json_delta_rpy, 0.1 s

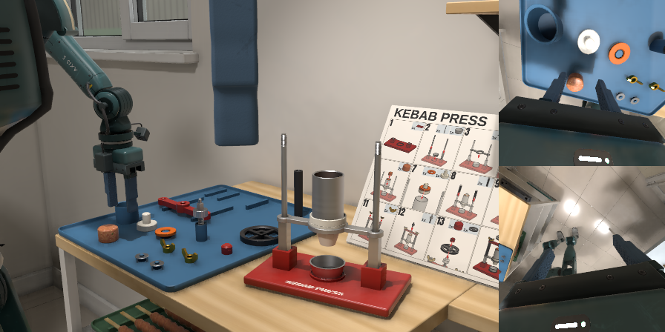R 377 -325 382, 0 0 -100, 0 -100 0, 110. L 138 467 78, 1 0 -100, 74 -68 1, 56. Base. Camera 376 -652 425, 3 97 -24, 100 -3 -2

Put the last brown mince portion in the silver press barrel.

{"left": {"position": {"x": -7.9, "y": -4.0, "z": -3.8}}}
